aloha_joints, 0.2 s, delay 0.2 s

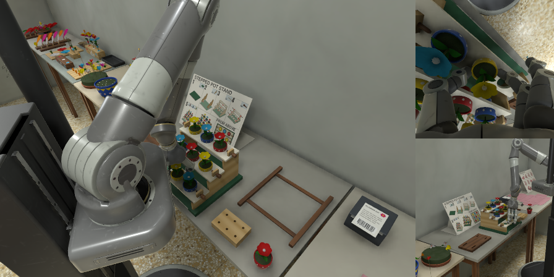R joints -41 54 29 134 -130 29 16, 192 359 96, 6 15 -99, -91 41 0, 54, tips 0 -40 176, 30 94 176, 0 37 178, -30 94 176. Torso joints 927. Base. Camera 185 -384 856, 15 76 -63, 97 -25 -6
[-0.709, 0.938, 0.501, 2.345, -2.263, 0.513, 0.286, 0.35, 0.000, -0.040, 0.176, 0.030, 0.094, 0.176, 0.000, 0.037, 0.178, -0.030, 0.094, 0.176, 0.927, 0.000, 0.000, 0.000]

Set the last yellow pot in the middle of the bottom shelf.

[-0.708, 0.938, 0.502, 2.346, -2.265, 0.514, 0.287, 0.40, 0.000, -0.045, 0.176, 0.030, 0.094, 0.176, 0.000, 0.041, 0.178, -0.030, 0.094, 0.176, 0.927, 0.000, 0.000, 0.001]
